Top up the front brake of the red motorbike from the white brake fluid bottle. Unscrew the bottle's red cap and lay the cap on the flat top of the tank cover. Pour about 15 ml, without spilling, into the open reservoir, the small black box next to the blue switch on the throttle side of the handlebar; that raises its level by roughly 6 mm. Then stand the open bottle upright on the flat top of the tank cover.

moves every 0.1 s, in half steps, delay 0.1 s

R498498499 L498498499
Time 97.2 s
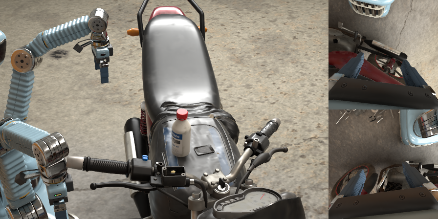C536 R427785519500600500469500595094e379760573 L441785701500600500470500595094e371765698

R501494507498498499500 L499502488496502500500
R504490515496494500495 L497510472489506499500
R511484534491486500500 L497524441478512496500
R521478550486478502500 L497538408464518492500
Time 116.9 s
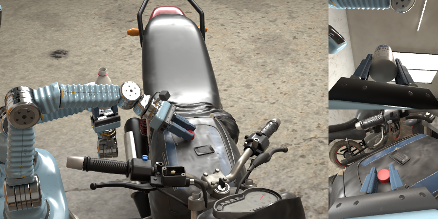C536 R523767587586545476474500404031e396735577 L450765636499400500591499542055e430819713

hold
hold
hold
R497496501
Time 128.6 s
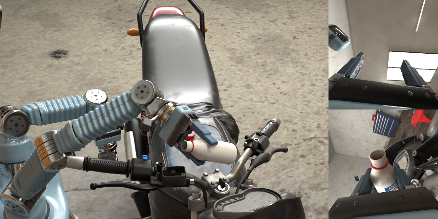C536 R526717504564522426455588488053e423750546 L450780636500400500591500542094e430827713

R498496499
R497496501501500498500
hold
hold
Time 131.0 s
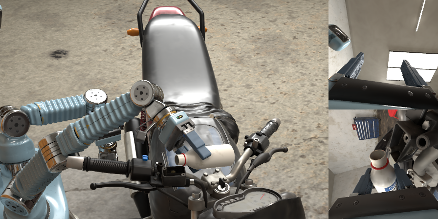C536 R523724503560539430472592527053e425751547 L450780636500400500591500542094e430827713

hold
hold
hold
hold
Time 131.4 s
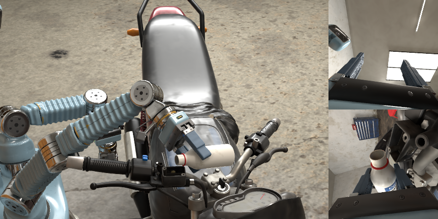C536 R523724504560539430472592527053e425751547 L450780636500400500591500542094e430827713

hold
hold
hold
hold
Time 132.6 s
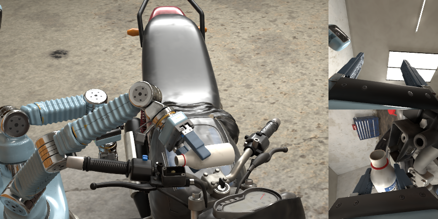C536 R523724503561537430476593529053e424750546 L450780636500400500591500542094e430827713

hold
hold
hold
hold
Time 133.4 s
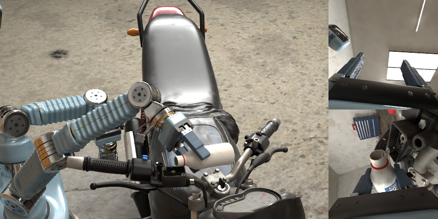C536 R523724503562537431477593529053e423750545 L450780636500400500591500542094e430827713

hold
hold
hold
hold
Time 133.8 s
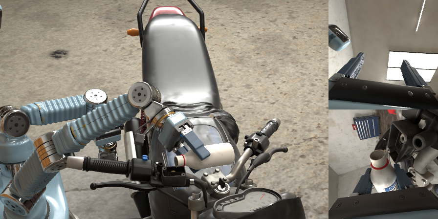C536 R523724503562537431477593529053e423750545 L450780636500400500591500542094e430827713

hold
hold
hold
hold
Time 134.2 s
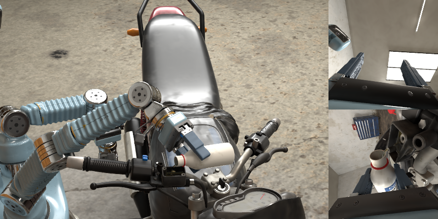C536 R523724503562537431477593529053e423750545 L450780636500400500591500542094e430827713

hold
hold
hold
hold
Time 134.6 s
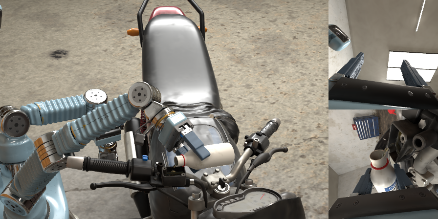C536 R523724503562537431477593529053e423750545 L450780636500400500591500542094e430827713

hold
hold
hold
hold
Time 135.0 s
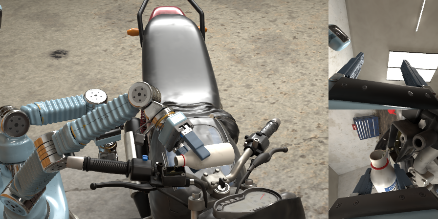C536 R523724503562537431477593529053e423750545 L450780636500400500591500542094e430827713

hold
hold
hold
hold
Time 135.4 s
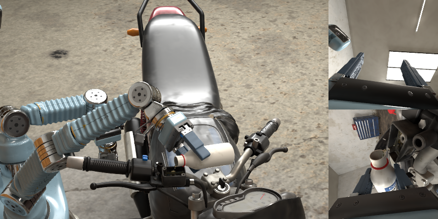C536 R523724503562537431477593529053e423750545 L450780636500400500591500542094e430827713

hold
hold
hold
hold
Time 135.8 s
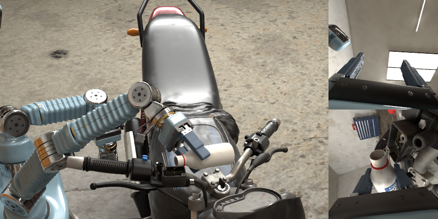C536 R523724503562537431477593529053e423750545 L450780636500400500591500542094e430827713

hold
hold
hold
hold
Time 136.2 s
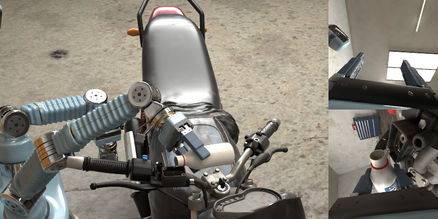C536 R523724503562537431477593529053e423750545 L450780636500400500591500542094e430827713

hold
hold
R499494502494500508500
R503490504483498517500
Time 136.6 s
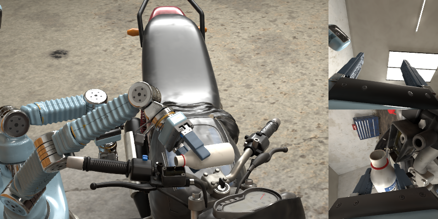C536 R523724503562537431476593529053e423750545 L450780636500400500591500542094e430827713

R508482506471496520500
R511472505466494517500
R506476505475494511500
hold
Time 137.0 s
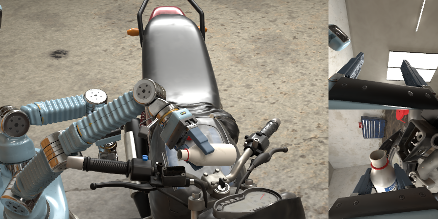C536 R525721504559532426464593511053e427751548 L450780636500400500591500542094e430827713

R497494501496500500500
R497494501498500499500
hold
hold
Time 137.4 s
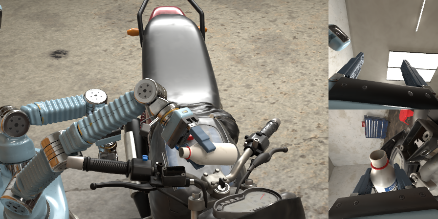C536 R525721504559530425463592508053e427751548 L450780636500400500591500542094e430827713

hold
hold
hold
hold
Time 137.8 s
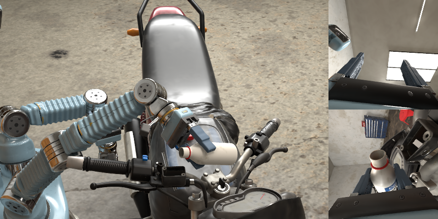C536 R525721504559530426463593508053e427751548 L450780636500400500591500542094e430827713

hold
hold
hold
hold
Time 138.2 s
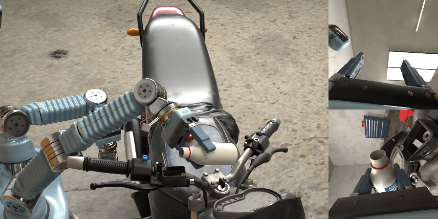C536 R525721504559530426463593508053e427751548 L450780636500400500591500542094e430827713

hold
hold
hold
hold
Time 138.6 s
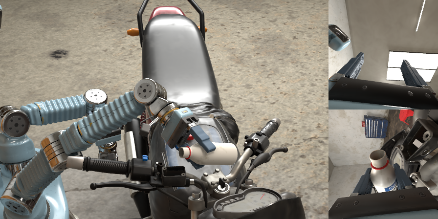C536 R525721504559530426463593508053e427751548 L450780636500400500591500542094e430827713

hold
hold
hold
hold
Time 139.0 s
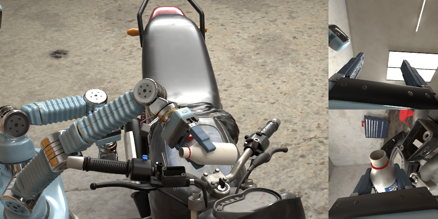C536 R525721504559530426463593508053e427751548 L450780636500400500591500542094e430827713

hold
hold
hold
hold
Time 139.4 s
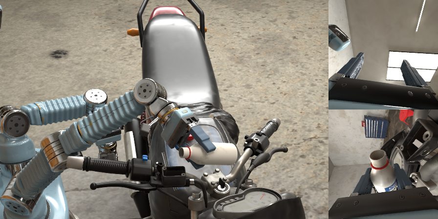C536 R525721504559530426463593508053e427751548 L450780636500400500591500542094e430827713

hold
hold
R497494501497498501500
R499492502492496503500
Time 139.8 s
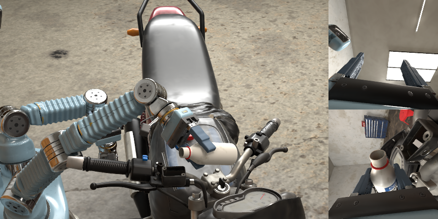C536 R525721504559530426463593508053e427751548 L450780636500400500591500542094e430827713

R498486504486494507500
R498484508480492510500
R500480518473490516500
R500478529469488519500
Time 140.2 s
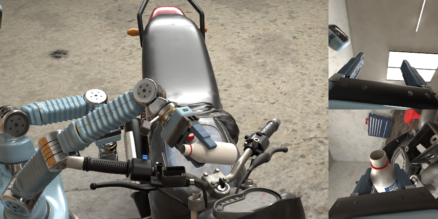C536 R526719505561526425457590497053e425751548 L450780636500400500591500542094e430827713

R500480547468488521500
R500482562470486521500
R500484571471486524500
R500490571472486527500
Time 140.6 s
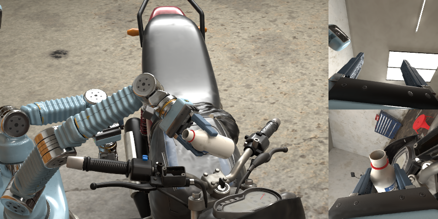C536 R526716514564520426446580475053e423749549 L450780636500400500591500542094e430827713

R501498564474486528500
R499506559477484527500e496498503
R498516552477482527500e489494495
R498522547478482527500e483492494
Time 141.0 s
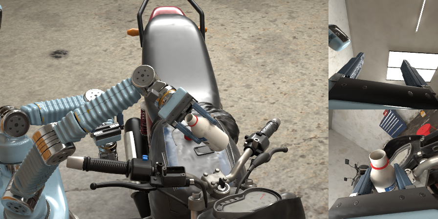C536 R527717526568520429436563456053e421747551 L450780636500400500591500542094e430827713

R499526546478482527500e481490498
R497528545478482527500
R498530543478482527500
R497532545479482530500
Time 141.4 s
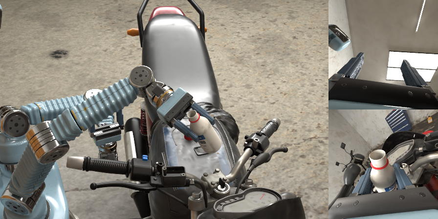C536 R527723535572522434432543440053e417746550 L450780636500400500591500542094e430827713

R497540545481484531500
R496548547483486532500
R496562547483490532500
R494570546485494533500
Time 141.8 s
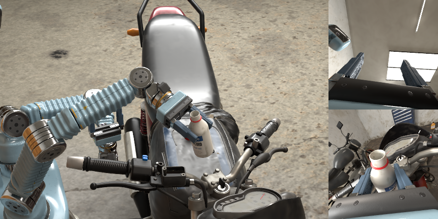C536 R527732543573530438432520429053e415745550 L450780636500400500591500542094e430827713

R494570541489498528500
R494560532492500523500
R495546520496500514500
R496532509
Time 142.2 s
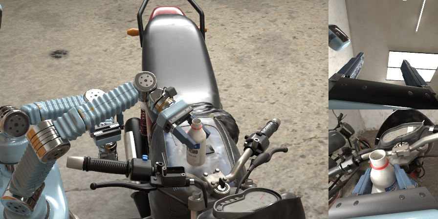C536 R526746551568537437432502427053e418745551 L450780636500400500591500542094e430827713

R496516503499500502500
R496508503
hold
R499498502500500500530
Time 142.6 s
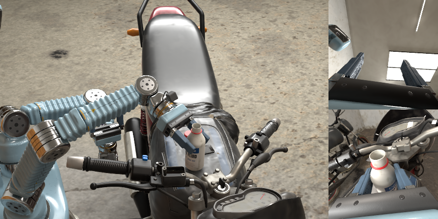C536 R526750551568538437432500427053e418745551 L450780636500400500591500542094e430827713

hold
hold
hold
hold
